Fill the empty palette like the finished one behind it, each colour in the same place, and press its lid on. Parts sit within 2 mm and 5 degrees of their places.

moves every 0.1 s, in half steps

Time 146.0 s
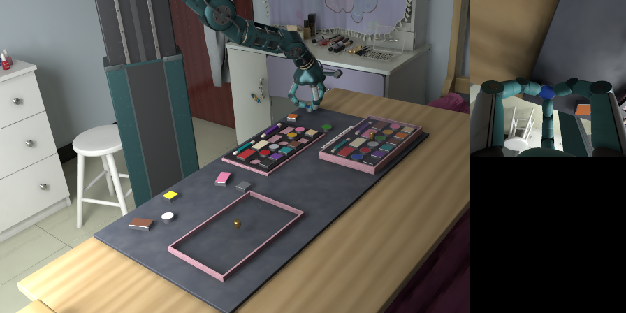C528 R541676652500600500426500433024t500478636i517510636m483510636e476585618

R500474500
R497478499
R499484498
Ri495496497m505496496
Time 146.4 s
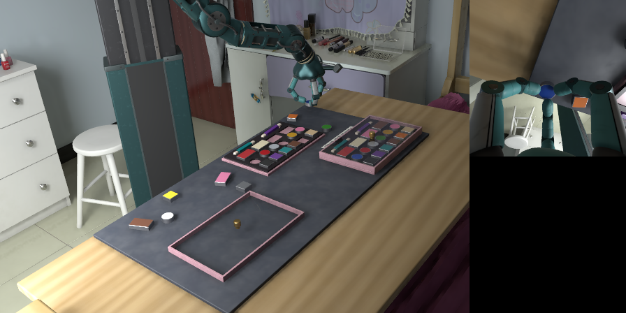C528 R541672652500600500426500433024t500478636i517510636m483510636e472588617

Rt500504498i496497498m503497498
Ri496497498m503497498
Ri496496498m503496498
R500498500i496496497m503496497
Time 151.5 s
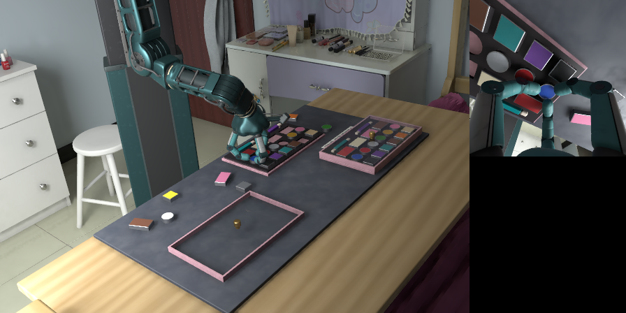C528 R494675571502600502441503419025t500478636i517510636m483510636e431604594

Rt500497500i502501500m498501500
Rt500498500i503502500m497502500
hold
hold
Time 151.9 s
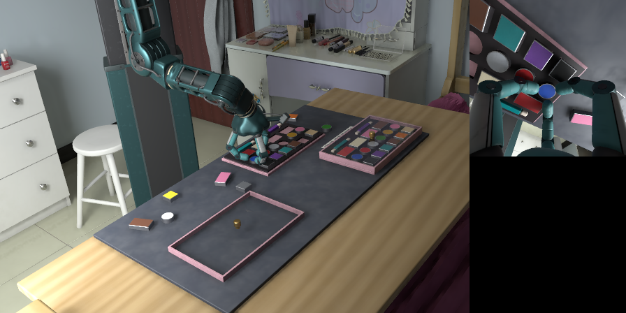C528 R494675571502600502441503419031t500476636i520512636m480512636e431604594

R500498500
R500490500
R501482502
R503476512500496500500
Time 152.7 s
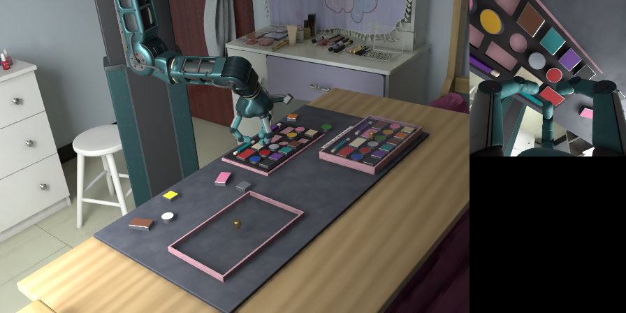C528 R498667584501600501453501412032t500475636i521512636m479512636e429604596

R531488606498466501500
R529496607500468500500
R529504600500470500500
R526510584501476502500
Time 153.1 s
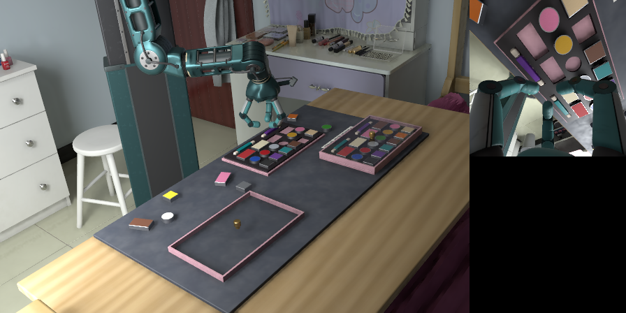C528 R504667607500600499475499403032t500475636i521512636m479512636e433603596

R520514568501484502500
R514518543502492499500
R507520522
R501512509
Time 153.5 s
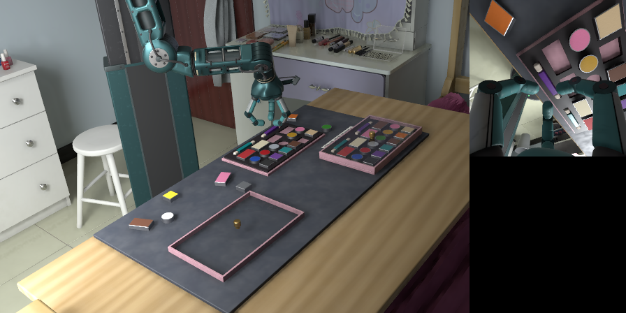C528 R507671615500600499481499402032t500475636i521512636m479512636e438603597

hold
hold
hold
hold
R501516502
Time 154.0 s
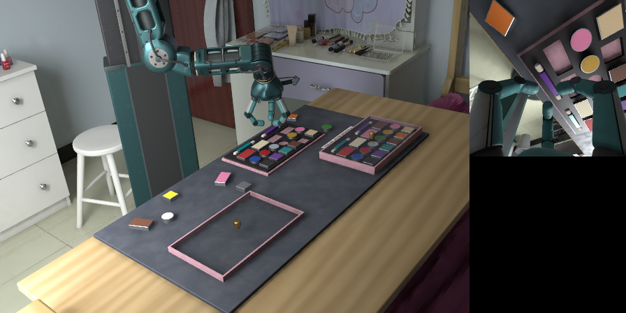C528 R507671615500600500480500402032t500475636i521512636m479512636e438603597

R501530502
R501526502500502500500
R500516500t500503500i498499500m502499500
R500510500500500500500t500509500i496498500m507496500
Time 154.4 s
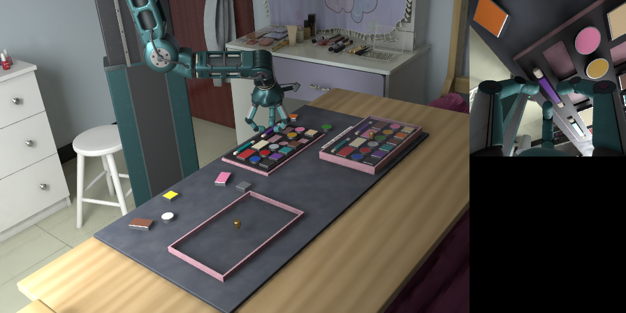C528 R507676616500600500480500402032t500476636i521512636m479512636e439603597

Rt500505500m508495500
Rt500503500i496498500m504498500
R500500500t500503500i496498500m503498500
Ri496498500
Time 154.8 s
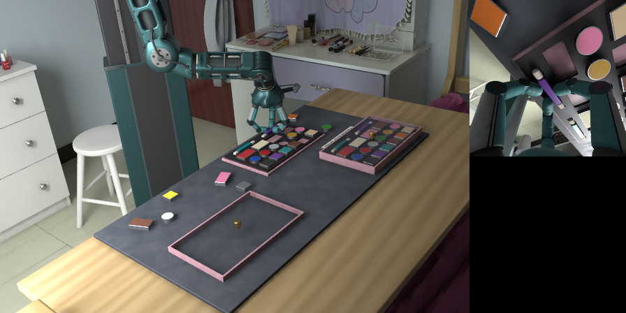C528 R507677616500600500480500402018t500483636i516509637m486508636e439603597

Rt500499500i499500500m501500500
Rt500500499i497498498m502499498
Rt500502497i495497496m505497496
Rt500504497i493496495m506496496
hold
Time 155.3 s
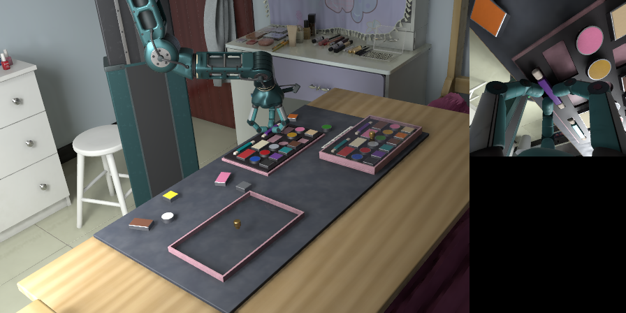C528 R507677616500600500480500402016t500484635i515509636m487507635e439603597

hold
hold
hold
hold
R502496499
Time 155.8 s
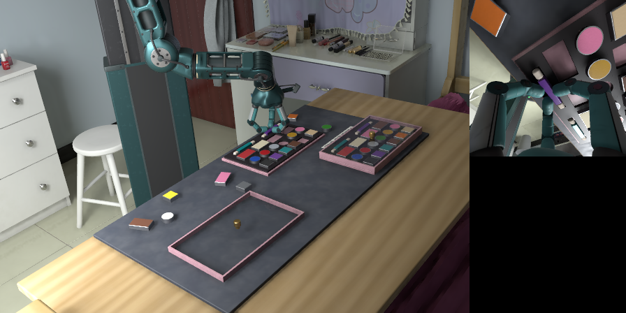C528 R507677616500600500480500402015t500485634i515509636m487507635e439603597

R502490499
hold
hold
hold
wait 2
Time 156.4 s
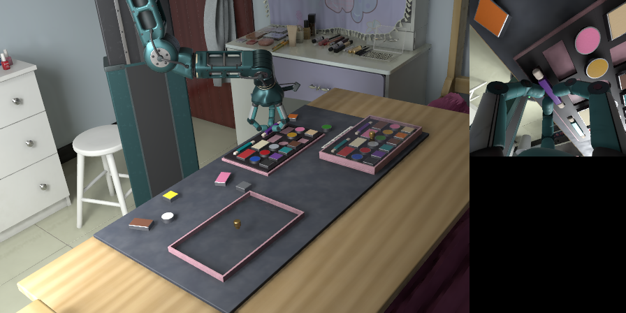C528 R507675616500600500480500402015t500485634i515509636m487507636e439603597

R500500500498500501500
R500498500495500503500
R499498498494500506500
R499500498496500505500
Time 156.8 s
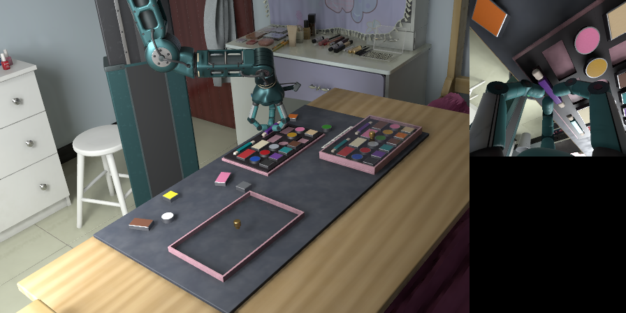C528 R507675616498600497480497402014t500485634i516509636m488507635e440603598

R498500501498500504500
R498502501
R499506498
R499508498
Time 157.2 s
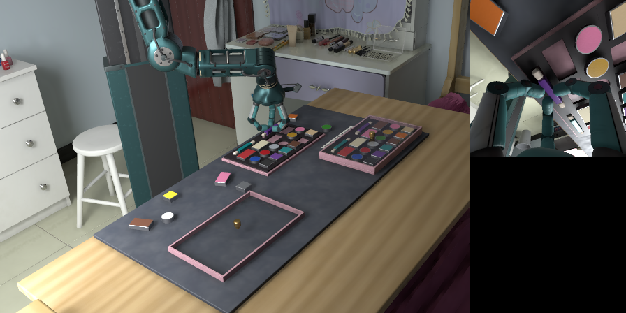C528 R507676615496600496480495402014t500485634i516509636m489507635e441603598

R500506500
hold
hold
hold
hold
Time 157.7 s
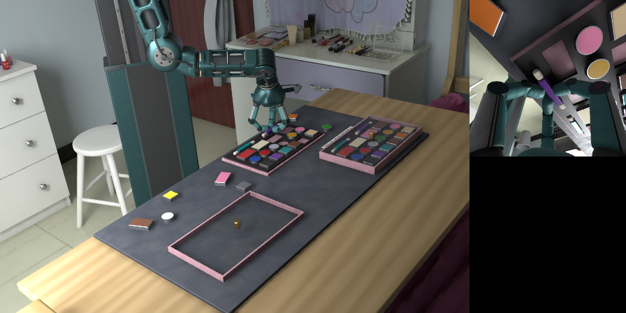C528 R507676616496600496480495402014t500486634i516509636m489506635e441602598

R499500498
R500496500
R498498501500502500500
R499498503500504500500
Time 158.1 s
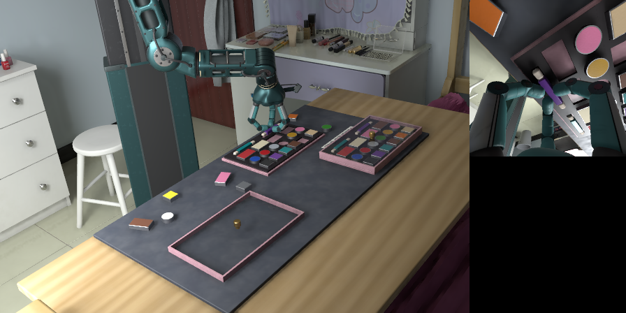C528 R507676616496600496479495402014t500486634i516509636m489506635e441603598

hold
R500500500
R500504500
R500506500
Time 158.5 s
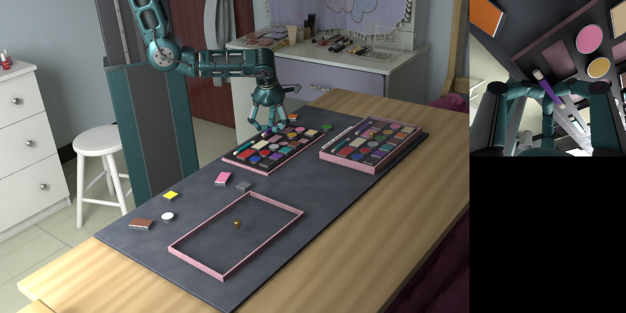C528 R507676616496600496478495403014t500486634i516509636m489506635e441603598

hold
hold
hold
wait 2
R500500500
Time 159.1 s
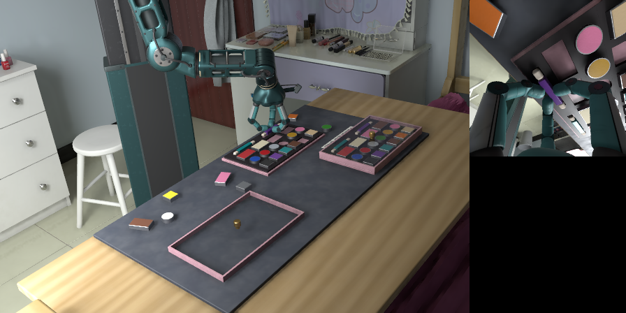C528 R507676616496600496478495403014t500486634i516509636m489506635e441603598

R500498500
R500496500501500502500
R500498500503502501500
R500500500503502501500
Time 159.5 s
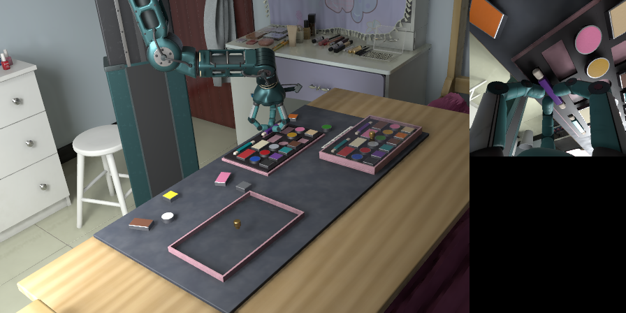C528 R507676616496600497477496403014t500486634i516509636m489506635e441603598

hold
R500502500
R500506500
hold
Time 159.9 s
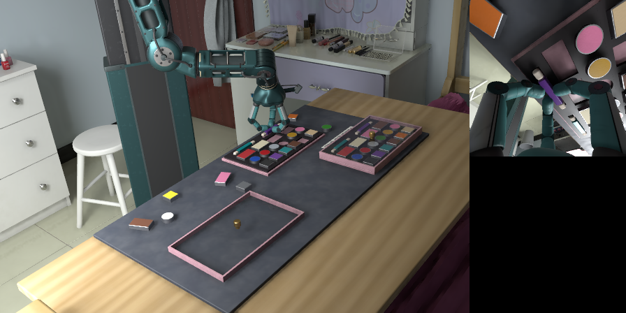C528 R507676616496600498477497403014t500486634i516509636m489506635e441602598

hold
hold
hold
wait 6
R497500499
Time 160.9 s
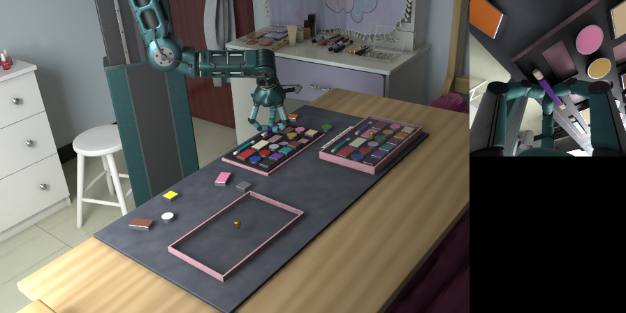C528 R507676616496600498477497403014t500486634i516509636m489506635e441602598

hold
R497500499
R497500499
hold
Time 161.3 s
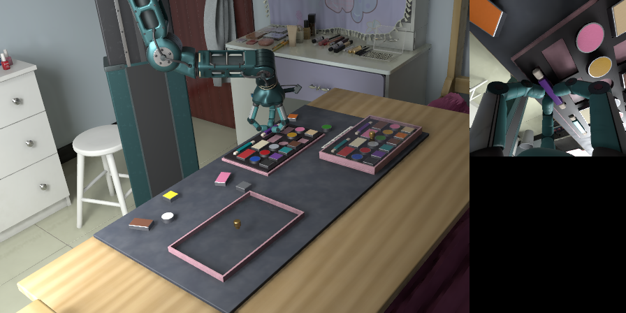C528 R506676616495600498477497403014t500486634i516509636m489506635e441603598

R500502500
hold
hold
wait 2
R503500501
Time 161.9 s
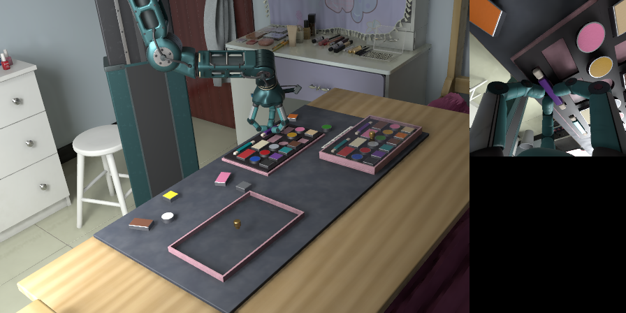C528 R506676616495600498477497403014t500486634i516509636m489506635e441603598

hold
hold
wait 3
Rt500499500i494496496m503499498
Rt500497501i497498498m499501500
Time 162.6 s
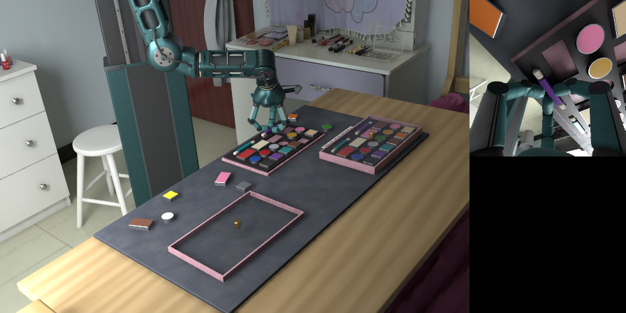C528 R507676616495600498477497403014t500486634i516509636m489506635e441603598

Rt500495502i501500499m495503501
Rt500494503i502501501m493504502
Ri503501501m494504502
Rm497502501
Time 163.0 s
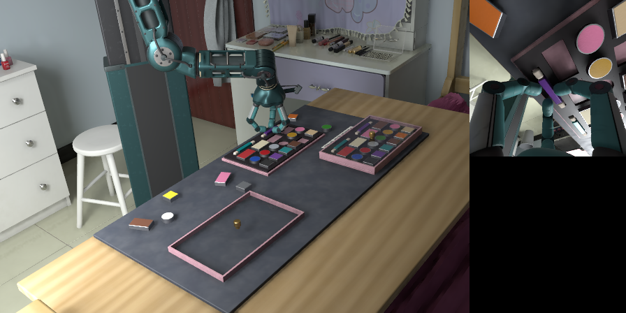C528 R507676616495600498477497403024t500480636i517510637m483510636e441603598

hold
R500502500
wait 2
R500498500
R500492500
R500486500
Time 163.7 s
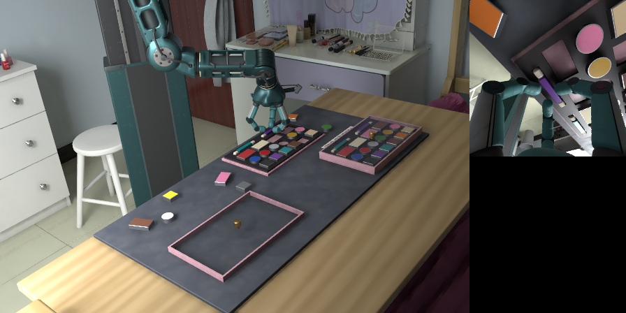C528 R507676616495600498477497403026t500479637i518511637m482510637e441603598

R499482498t500498500i502501500m498501500
R492478488t500492500i507504500m493504500
R486476475t500490500i509505500m491505500
R477478453500502500500
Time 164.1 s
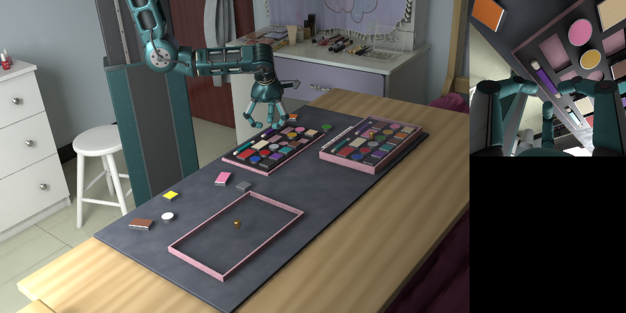C528 R505672614495600498477497403035t500474637i522513637m478513637e438603597

R464482433
R453486416501504497500
R448488405501504497500
R446492402499504498500
